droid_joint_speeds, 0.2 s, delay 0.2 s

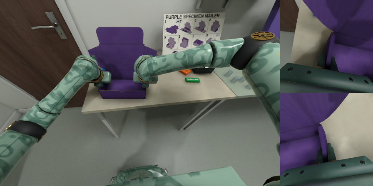R joints 110 23 -107 106 87 -92 125, 579 -82 31, 49 -7 -87, -13 -99 1, 10. L joints 62 26 -45 104 73 -117 80, 614 141 24, 49 -7 -87, -14 -99 0, 9. Torso joints 197. Base. Head -7 52. Camera 206 -9 422, 61 -7 -79, -12 -99 0

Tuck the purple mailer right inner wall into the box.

[-0.05, -0.05, -0.01, -0.06, -0.05, 0.03, -0.01, 0.92, 0.00, 0.00, 0.00, -0.01, 0.00, 0.01, -0.01, 0.93, -0.001, 0.000, 0.000, 0.00, 0.00, 0.00]
